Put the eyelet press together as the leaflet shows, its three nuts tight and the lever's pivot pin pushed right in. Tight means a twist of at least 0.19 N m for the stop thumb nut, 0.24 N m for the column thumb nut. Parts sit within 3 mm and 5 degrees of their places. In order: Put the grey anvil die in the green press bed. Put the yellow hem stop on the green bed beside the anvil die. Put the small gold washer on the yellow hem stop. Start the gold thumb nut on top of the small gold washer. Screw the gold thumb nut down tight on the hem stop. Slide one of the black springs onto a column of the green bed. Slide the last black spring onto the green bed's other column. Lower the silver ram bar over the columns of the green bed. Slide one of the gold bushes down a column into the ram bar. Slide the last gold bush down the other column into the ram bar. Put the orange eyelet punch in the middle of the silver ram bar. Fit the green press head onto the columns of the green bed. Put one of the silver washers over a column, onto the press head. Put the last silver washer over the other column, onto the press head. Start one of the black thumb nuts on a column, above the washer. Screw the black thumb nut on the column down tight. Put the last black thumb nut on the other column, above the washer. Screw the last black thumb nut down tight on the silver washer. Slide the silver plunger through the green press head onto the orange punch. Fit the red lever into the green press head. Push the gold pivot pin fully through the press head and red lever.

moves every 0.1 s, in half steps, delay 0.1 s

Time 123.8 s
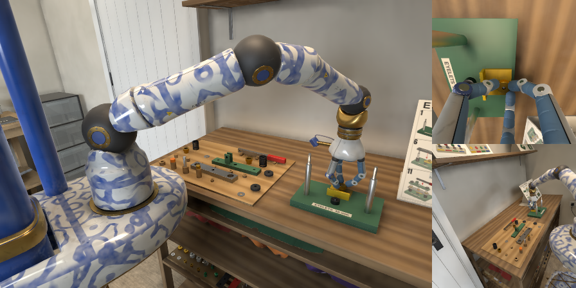C522 R587603409500600501592500540020t500482644i513510643m492518645e519510376

R501510496t500495502i507501503m496489502
Rt500503499i497497499m502490497
Rt500505498i493496497m505492495
Rt500507498i491495497m508493495
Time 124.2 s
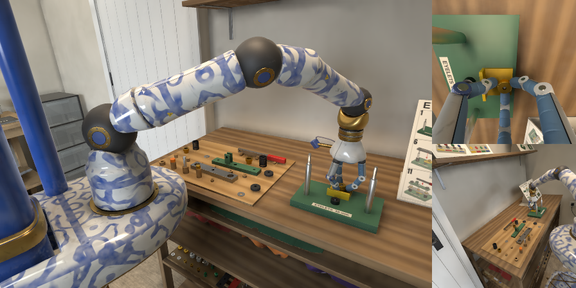C522 R587604408500600500592500540022t500480645i518510646m487510646e519511376

Rt500505498i491495496m509493495
Rt500506498i490495496m510492495
Ri489494495m512492494
Rt500507497i488494494m513491493
R498500500500502500500t500508497i487493494m514491492
R498500500500514500500t500508496i486493493m514491491
R498500500500532500500t500509496i485492492m515490490
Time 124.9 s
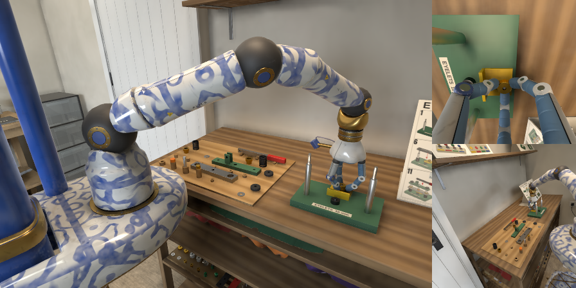C522 R587604408500600500593500536019t500482645i517509645m488509646e519511376

R498500502500542500500t500510495i483492491m516489489
R498498502500546500500i481492490m516488489
R500498500500546502500t500511495i479493490m516486489
R500498500500546502500t500512494i478494489m516484488
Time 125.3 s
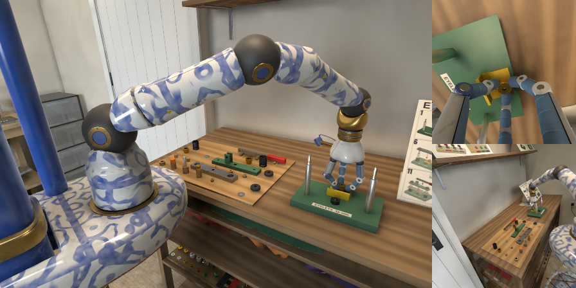C522 R587604409500600500600500508019t500482645i518506645m490511645e518510377

R498498500500546500500i476496488m516483487
R498498500500544500500t500513493m516481486
R498498500500544500500t500514493i474497487m516479486
R500498500500546500500t500515493i472497486m515478486
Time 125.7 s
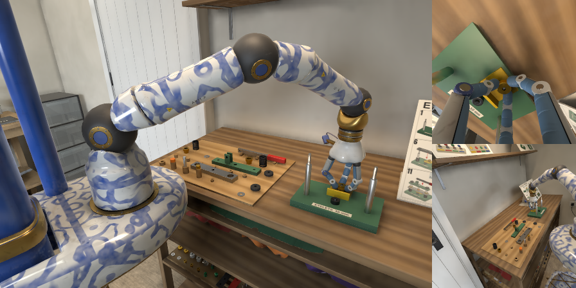C522 R587604408500600500597500475018t500482645i518505645m493513645e518509380

R500498502500536500500t500516492i472497485m514476485
R500498502500524500500t500517491i470497484m513475485
R500498502500518500500t500518490i470497483m513473484
R500500500500500500500t500519489i469497482m514472483
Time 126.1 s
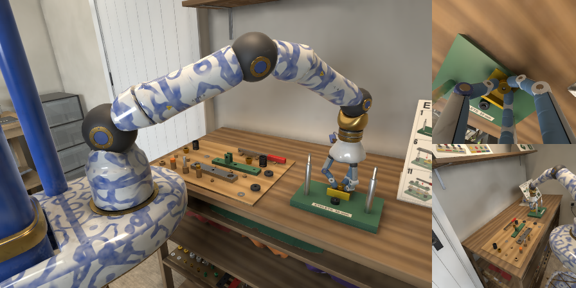C522 R587604408500600500588501452018t500482645i517505645m494513644e518508381

Rt501520489i468496481m514471482
Ri467496481m515470481
Rt501521488i467495480m516469480
Rt501522487i466495479m516468479
Rt501522487i467493478m518469478
Rt500511495i484495492m512487491
Rt500499500i500499500m500500501
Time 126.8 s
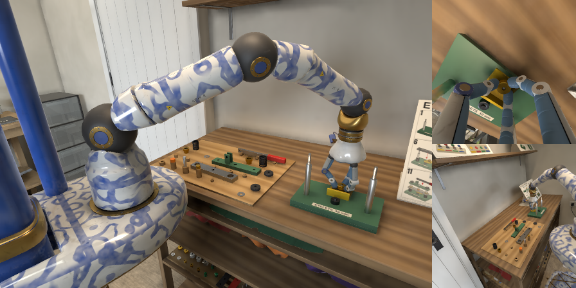C522 R587604408500600500589501455017t500482645i517506645m494513644e518509381

Ri501501500m499500500
Rt500499500m498500500
R500488502
R498472500
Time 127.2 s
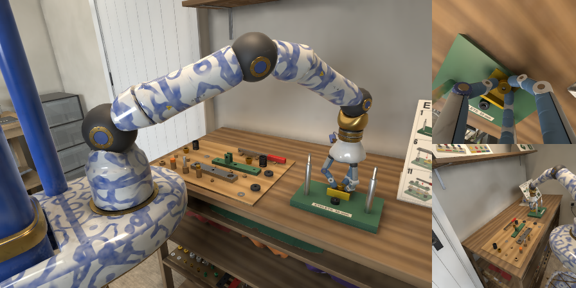C522 R587604408500600500589501455022t500480645i519506645m493515645e518508381

R490456510500494500500m500498500
R478444524500484500500i500501500m498498500
R462454545500472500500t500500501i500502501m492499501
R443476563500460500500t500499501i501503501m491499501
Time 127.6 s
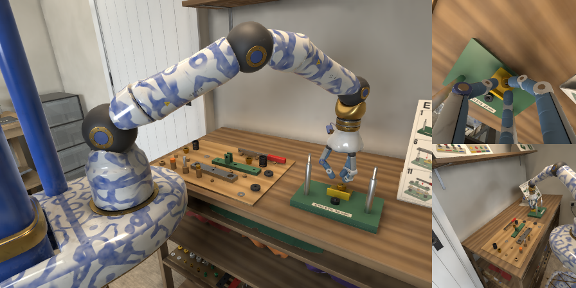C522 R584594412500600500593500462021t500480645i518507645m491513645e514500382

R435490574500452500500t500498501i501503501m492499501
R433494573500450500500m495499501e480472516
R432494575500450502500i501502501e484480517
R432496575500452502500e485482521
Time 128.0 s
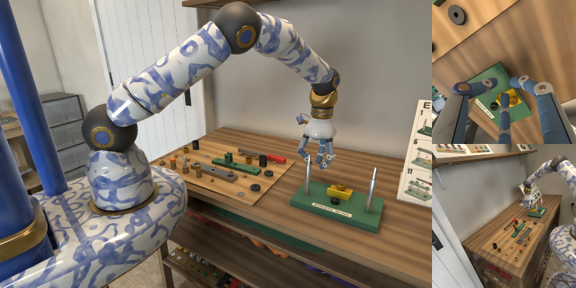C522 R571592426501600500600499493027t500479646i519510646m482512646e510494386

R432496575500452500500m499499500e484484525
R432496575500452500500
R432498575500452500500
R432504575500450502500
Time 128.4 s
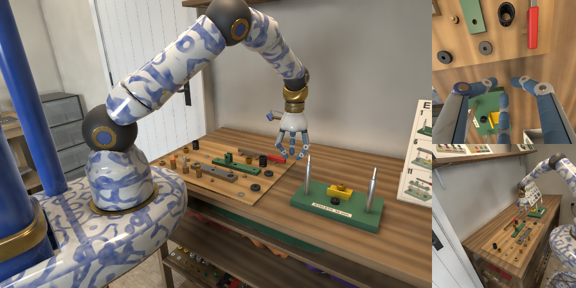C522 R554591445501600500594499534028t500478646i519511647m481511646e505490393

R438514568500454502500
R444522561502460500500
R455522548502468500500
R468518534500478500500e505514515
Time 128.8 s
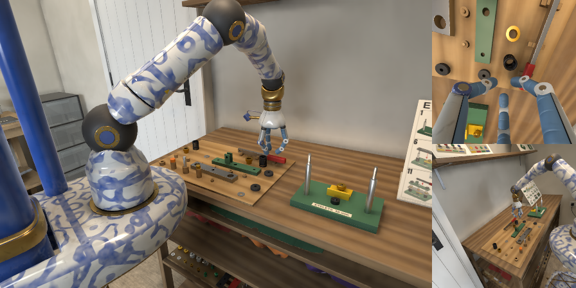C522 R541595459500600500578500563028t500478646i519511647m481511646e504491400

R481512520500488500500e506512510
hold
hold
hold
